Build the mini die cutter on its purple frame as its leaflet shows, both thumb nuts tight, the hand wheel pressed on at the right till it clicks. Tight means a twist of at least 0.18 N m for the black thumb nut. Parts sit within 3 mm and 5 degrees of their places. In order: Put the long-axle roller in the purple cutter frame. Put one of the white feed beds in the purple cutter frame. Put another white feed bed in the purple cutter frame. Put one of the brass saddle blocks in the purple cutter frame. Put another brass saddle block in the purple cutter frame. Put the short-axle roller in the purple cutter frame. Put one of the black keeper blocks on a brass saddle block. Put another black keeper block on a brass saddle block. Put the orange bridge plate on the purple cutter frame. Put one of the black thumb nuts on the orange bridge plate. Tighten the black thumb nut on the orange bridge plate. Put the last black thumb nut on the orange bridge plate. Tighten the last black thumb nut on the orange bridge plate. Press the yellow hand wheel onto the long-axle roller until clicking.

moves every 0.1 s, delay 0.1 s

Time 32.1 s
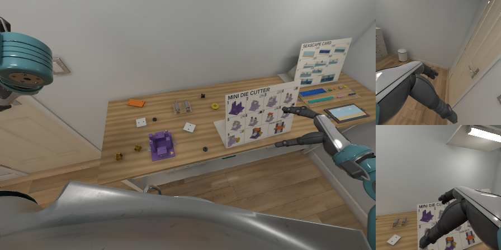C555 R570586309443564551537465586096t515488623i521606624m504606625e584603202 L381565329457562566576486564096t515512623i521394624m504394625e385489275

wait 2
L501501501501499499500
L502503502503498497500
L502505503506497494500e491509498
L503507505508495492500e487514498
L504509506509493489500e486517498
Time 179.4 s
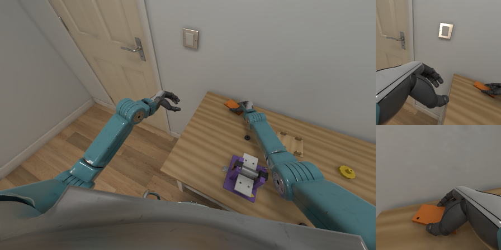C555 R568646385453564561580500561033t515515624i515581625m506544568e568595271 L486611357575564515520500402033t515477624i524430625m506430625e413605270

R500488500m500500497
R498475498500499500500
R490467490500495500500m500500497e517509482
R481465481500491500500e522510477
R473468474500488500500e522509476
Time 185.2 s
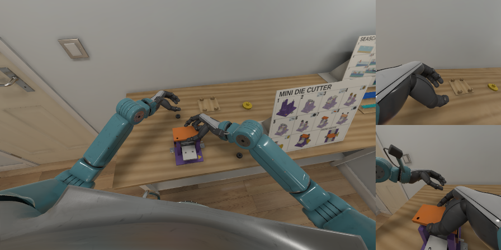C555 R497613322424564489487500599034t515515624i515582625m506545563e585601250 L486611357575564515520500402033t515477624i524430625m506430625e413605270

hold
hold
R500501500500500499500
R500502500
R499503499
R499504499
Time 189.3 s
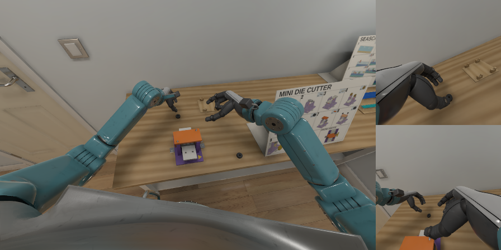C555 R516591332424564510513501599044t515506624i515587625m506544574e591596254 L482618364538592506517500401042t515482624i524425625m506425625e419598286

R531464516500512500500 L497509509496501519500
R530464516500512500500 L498510509496501518500
R530464516501513500500 L499515509497501516500
R530465516501513500500 L501519507498501513500
R527468515500511499500 L502519504
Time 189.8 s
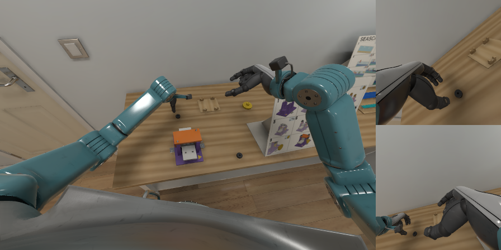C555 R533572341428564528537500593044t515506624i515587625m506544574e595589262 L480625368506600500515499401042t515482624i524425625m506425625e427593295

R523472513500510499500 L503516502500500502500
R517480509500508500500 L502510500
R511487505500505500500
R505494503
hold
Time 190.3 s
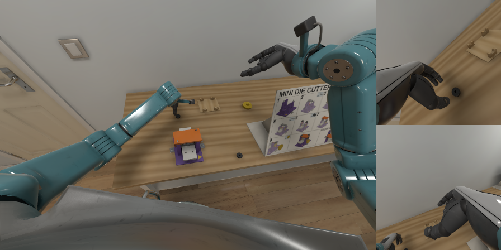C555 R545559347434564539551500586044t515506624i515587625m506544574e597582268 L481631369500600500515500401042t515482624i524425625m506425625e431593295

R500500500
hold
hold
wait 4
L502506501
L505513501
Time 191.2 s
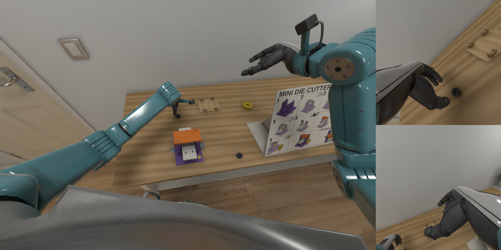C555 R545558347434565539551500586044t515506624i515587625m506544574e597581269 L480632369500600500515500401042t515482624i524425625m506425625e431593295

L508519501
L508522502
L506522501
L503519500e502501499
L501514500
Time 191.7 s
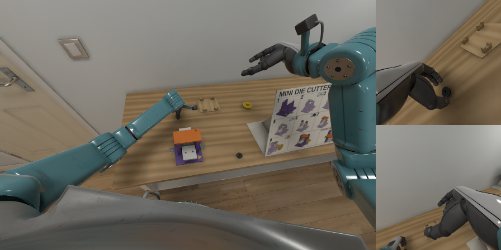C555 R545558347434565539551500586044t515506624i515587625m506544574e597581269 L484642370500600499515500401042t515482624i524425625m506425625e435594294

L500508500
hold
L500501500
hold
L500500500500501500500
hold
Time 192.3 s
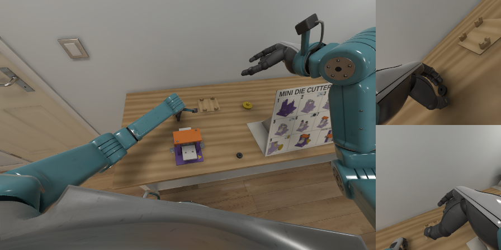C555 R545558347434565539551500586044t515506624i515587625m506544574e597581269 L484645370500600500515500401042t515482624i524425625m506425625e435594294

hold
Lt500496500i500503500m500502500
Lt500494500i500505500m500504500
Li500505500m500504500
Lt500495500i500505500m500504500
Lt500496500i500505500m500504500
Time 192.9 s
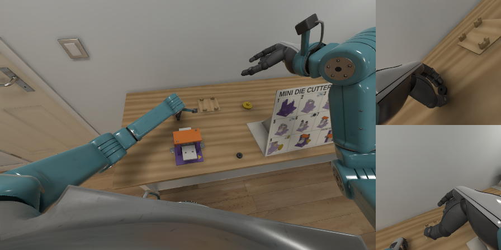C555 R545558347434565539551500586044t515506624i515587625m506544574e597581269 L484645370500600500514500401033t515476624i524430625m506428625e435594294

Lt500496500i500505500m500504500
Lt500496500i500506500m500504500
Lt500496500i500506500m500504500
Lt500496500i500506500m500504500
Lt500501500i499500500m500504501
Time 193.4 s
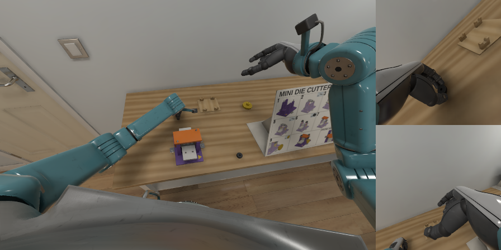C555 R545558347434565539551500586044t515506624i515587625m506544574e597581269 L484645370500600500514500401022t515472625i524437626m506435625e435594294

Lm500504500
Lm500505500
Lt501494499i500505499m500501499
Lt501486497i499509498m500503498
Lt501481495i499510497m500505497
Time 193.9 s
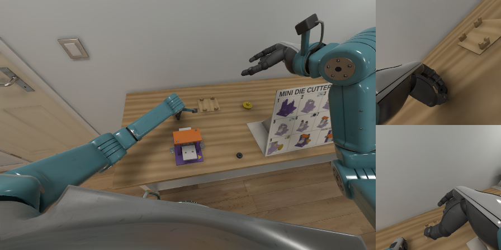C555 R545558347434565539551500586044t515506624i515587625m506544574e597581269 L484645370500600500514500401020t515473625i524438626m506438625e435594294

Lt501485496i499508498
hold
hold
L500488500
L498475501500500499500
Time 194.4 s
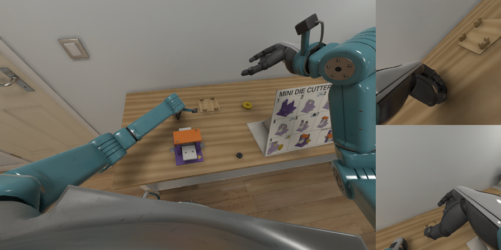C555 R545558347434565539551500586044t515506624i515587625m506544574e597581269 L484645370500600500514500401018t514471624i524438626m507438625e435594294

L488465502501500494500
L477463503502500490500
R499500500 L468464504502500486500t503486496i498509497
L463466504502500484500t503484495m499506497
L461467505502500484500t503482494i498511496m499507497
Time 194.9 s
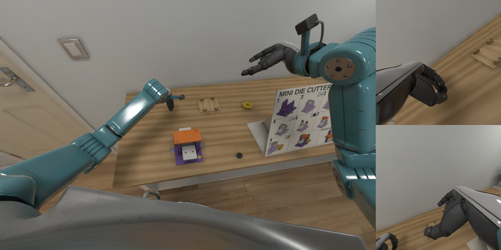C555 R545558347434564539551500586044t515506624i515587625m506544574e597581269 L474626372516599502514500401018t515471624i524438626m507438625e423593293

L462468505502500485500t503481494
L466471505502500487500e467490492
L470475504502501490500t502484496i498510497m500506498
L478481503501500493500t502487497i498509498m500504499
L486488502501500495500i498509497
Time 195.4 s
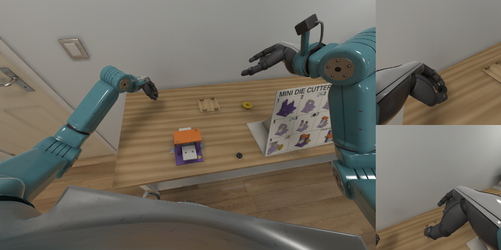C555 R545558347434564539551500586044t515506624i515587625m506544574e597581269 L458612374538592505513500401018t515471624i525439626m506438625e405590289

L493495501m500505498
L498499500500500499500
hold
hold
B499497500
B498489500
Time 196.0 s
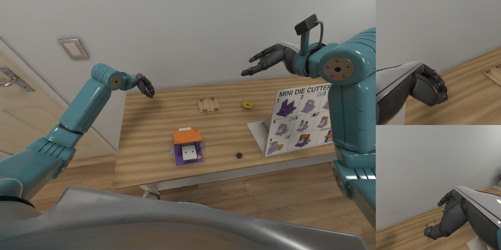C555 R545559347434565539551500586044t515506624i515587625m506544574e597581269 L454608375542590506513500401018t515471625i525439626m507438625e402589288

B495478501
B492467501
B490457501
B488449502
B486443502
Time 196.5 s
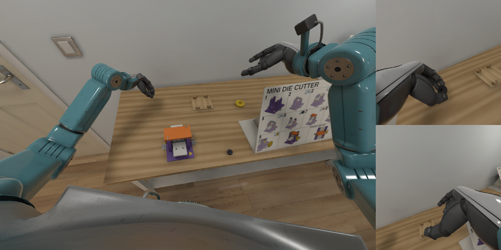C555 R545559347435565539551500586044t515506624i515587625m506544574e600581268 L455609375542590506513500401018t515471625i525439626m507438625e405589287

B486439502
B486438502
B486439502
B486442502
B487447501
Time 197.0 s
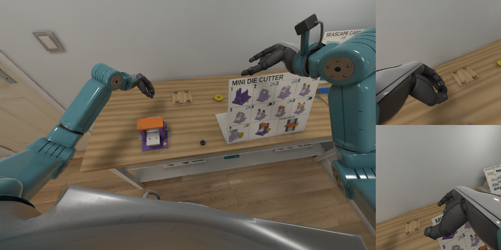C555 R545559347434564539551500586044t515506624i515587625m506544574e597581269 L454608375542590506513500401018t515471625i525439626m507438625e401589288

B489455501
B492464501
B494474501
B497485501
hold
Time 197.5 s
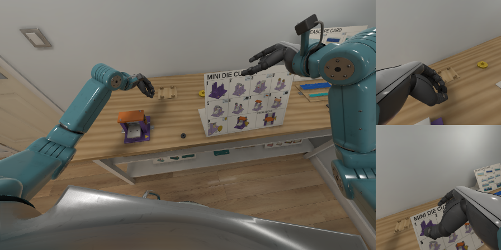C555 R545559347434564539551500586044t515506624i515587625m506544574e596581269 L454608375542591506513500401018t515471625i525439626m507438625e401589288

Lt503486496m500504499
hold
hold
hold
hold
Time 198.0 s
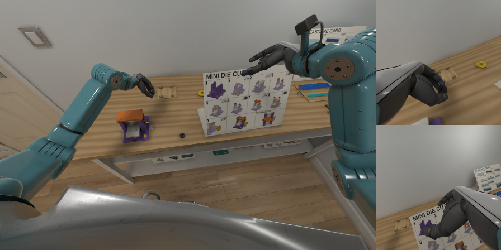C555 R545559347434565539551500586044t515506624i515587625m506544574e597581269 L455609375542590506513500401018t516471625i525438626m507438625e402589288

hold
L491499492500500502500
L481498482499500505500
L472497473498501508500
L466497468498501510500
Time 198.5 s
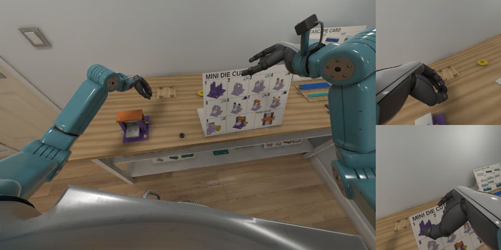C555 R545559347434564539551500586044t515506624i515587625m506544574e597581269 L450608371539592506513500401018t516471624i525438626m507438625e398588285

L464496466498501512500t502484495i497511496
L464496466497501514500t502483495m499506498
L465497467497501516500t503481494i497512496m499507497
L466498468497500517500
L472505473497500515500
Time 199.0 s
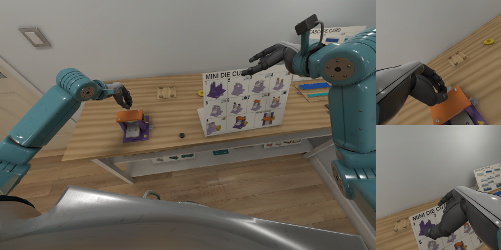C555 R545558347434564539551500586044t515506624i515587625m506544574e597581269 L431607354517599502512500401018t515471624i523438626m506438625e381581274

L480513480497500511500t502481494
L488516490498500506500t502484495i499511496m500504498
L496515497t501487496i499510497m500503499
L499509500
L500504500
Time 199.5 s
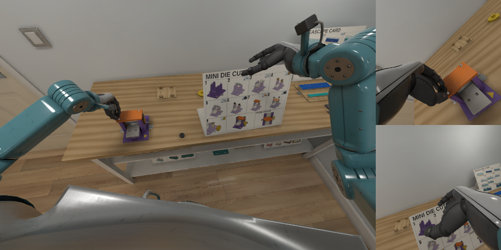C555 R545559347434564539551500586044t515506624i515587625m506544574e597581269 L421612345500600500512500401018t516471624i524438626m506438625e375576267

L500501500
hold
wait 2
L501501500
L501503500
L500504500
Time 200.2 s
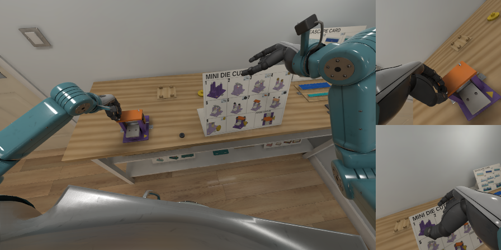C555 R545558347434565539551500586044t515506624i515587625m506544574e597581269 L421614345500600499512499401018t515471624i524438626m506438625e376577267

L500505500
L500505500
L500505500
L500506500t502485496i498511496m500505498
L500505501t502483495
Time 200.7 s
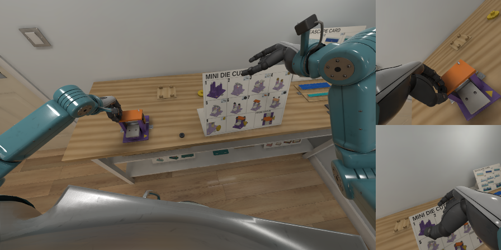C555 R545558347434564539551500586044t515506624i515587625m506544574e597581269 L421616345500600499512499401018t515471624i524439626m506438625e376578266

Lt502484496i498510497
Lt503482495i498510497
L500500501t503480494i498511496m500505498
hold
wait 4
L500501500501510500500
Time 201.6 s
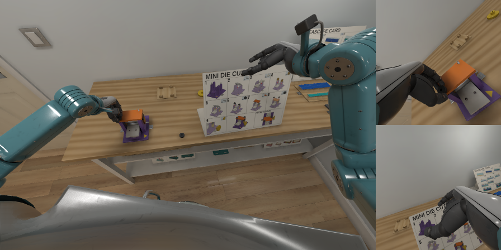C555 R545558347434564539551500586044t515506624i515587625m506544574e597581269 L421616346500600499512499401018t515472624i524440625m506439625e376578266

L500502500501522500500
L499503500500535500500
L499502500499543500500
L500502500499546500500
L499502501500545500500
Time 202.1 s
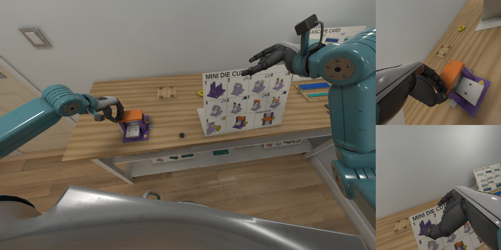C555 R545558347434564539551500586044t515506624i515587625m506544574e597581269 L421616345500600500474500403018t515471624i524439625m506439625e369567265

L498502501500545500500
L499502501500546500500
L499502501500548499500
L499502501500548499500
L499502501500542500500
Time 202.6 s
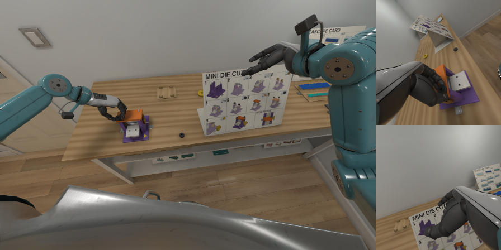C555 R545559347434564539551500586044t515506624i515587625m506544574e597581269 L421616346499600500411499454017t516471624i524438625m506439625e372567273

L499502501500533501500t500482494i497514495
L499500501500520501500
L499498501
L499498501
L499498501500500500500
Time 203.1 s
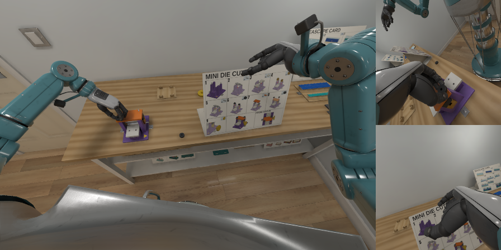C555 R545558347434565539551500586044t515506624i515587625m506544574e597581269 L421616345500600500401500511018t516471624i524438626m506439625e380571284

hold
hold
L500500500
hold
hold
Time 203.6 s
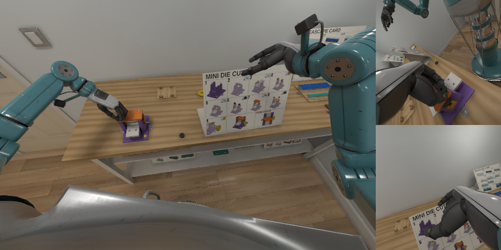C555 R545558347434564539551500586044t515506624i515587625m506544574e597581269 L421616345500600500401500511018t516471624i524438625m506439625e380571284

hold
Lt500486496i498510497m500504499
Lt500495499i499503499m500501500
Lt500501500i500499500m500499500
Lt500501500i500499500
Lt500502500i500499500m500498500
Lt500502500i500498500m500498500
Lt500506500i500493500m500493500
Lt500506500i500491499m500492500
Lt500504500i500494500
hold
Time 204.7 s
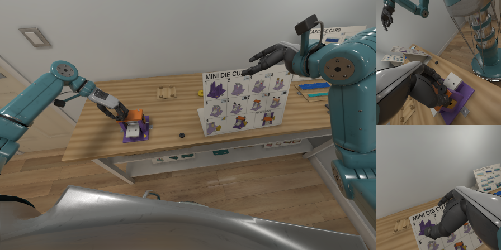C555 R545559347434565539551500586044t515506624i515587625m506544574e597581269 L421616345500600500401500511029t516476624i524432626m506433625e380571284

hold
hold
L506500500497500497500
L511500500496500495500
L511500505497499496500
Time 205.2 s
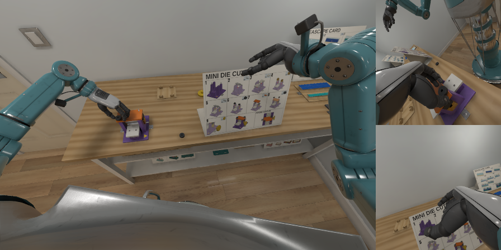C555 R545558347434565539551500586044t515506624i515587625m506544574e597581269 L423616345503600498401503511037t515479624i524427626m506428625e381571284

L510500509499497498500
L513500509500496500500t499495500
L516501505500496500500t498492499
L516501498500496500500t500490499
L513501492500496500500t502488499
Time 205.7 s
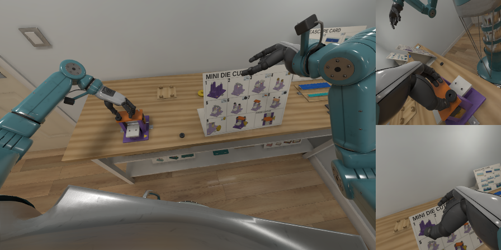C555 R545559347434565539551500586044t515506624i515587625m506544574e597581269 L429616348505600496400505505042t511485625i524427626m506428625e385573287

L506500488500496499500t505490499
L500500486500496499500t506494500
L494500487500496500500t507498500
L489501491500496500500t505503501
L486501498500495500500t503506501
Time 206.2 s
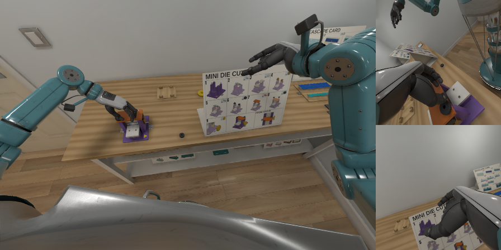C555 R545558347434564539551500586044t515506624i515587625m506544574e597581269 L430616343505600497400505499028t515470623i524428626m506428625e380573282

L485501504500495500500t501508502
L487501510500496500500t498510502
L490501514500496500500t494512502
L497501517501496500500t492512501
L504500518501496500500t490509501
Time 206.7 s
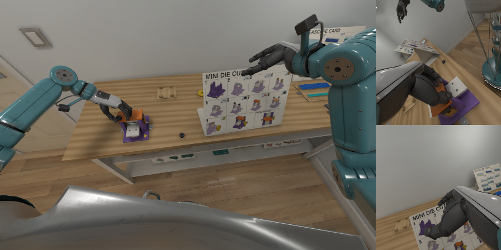C555 R545558347434564539551500586044t515506624i515587625m506544574e597581269 L425616346506600496401505490037t527479625i524428626m506428625e379572281

L511501513501497500500t489501500
L515500507501497500500t489494499
L515500499500496500500t491489499
L513500493500496500500t496487499
L507500489500496500500t502487499
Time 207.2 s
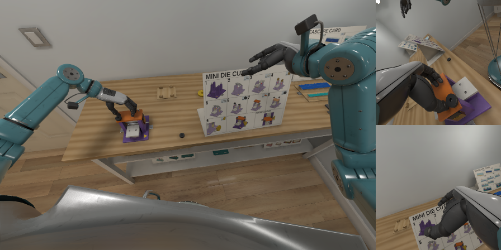C555 R545559347434565539551500586044t515506624i515587625m506544574e597581269 L430616349506600497402505483044t507486624i524428626m506428625e382573283

L501500487500496500500t506490499
L495501487500496499500t509494500
L489501489500495500500t509500501
L485501495500495500500t509505502
L484502502500496500500t507511503
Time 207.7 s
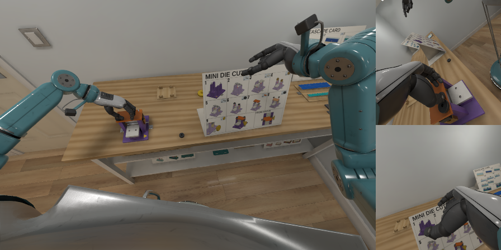C555 R545558347434564539551500586044t515506624i515587625m506544574e597581269 L429616344506600498403506476023t513465621i524428626m506428625e377572277

L485501509500496501500t504516504
L487502514500495501500t499520504
L493502517500495501500t493522503
L498502518501496501500t491524503
L502502515501496501500t485525503
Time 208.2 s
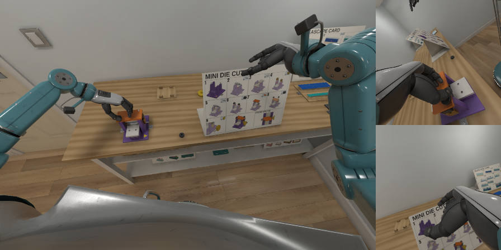C555 R545558347434564539551500586044t515506624i515587625m506544574e596581269 L426615348507600497405505469027t534470622i524428626m506428625e377572278

L505503511502496501500t480522503
L506503505502497501500t476518502
L505504500502497501500t474512501
L501504495501497500500t473507500
L496504492501497500500t475502499
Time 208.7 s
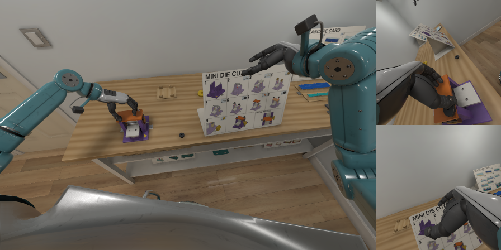C555 R545558347434564539551500586044t515506624i515587625m506544574e597581269 L431615349506600498408505462047t530489624i524428626m506428625e378573278

L490504492501498500500t476499499
L486504495501498500500t476498497
L483503500501497500500t479498497
L482502506502497500500t481498497
L485501513502497500500t485495497
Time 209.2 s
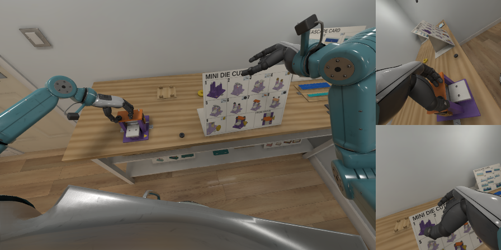C555 R545558347434564539551500586044t515506624i515587625m506544574e597581269 L426616345506600498411504455045t507488624i524428626m506428625e373570272

L492500515500497499500t493492498
L499499514500497500500t512495502
L505500513500496500500t516497503
L509500510501496500500t516498502
L512500505501496500500
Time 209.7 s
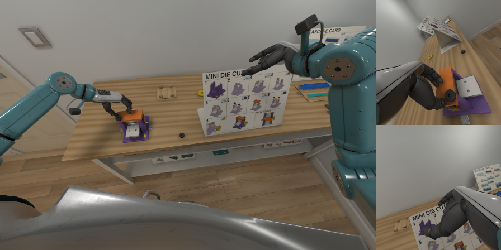C555 R545558347434565539551500586044t515506624i515587625m506544574e597581269 L425616351507600499414505450038t506480624i524428626m506428625e376571275

L512500498500496500500t506498500
L511500492500496500500t506498500e496496496
L507501487500496500500t508498500
L502502484499496500500t509502501
L495502486499496500500
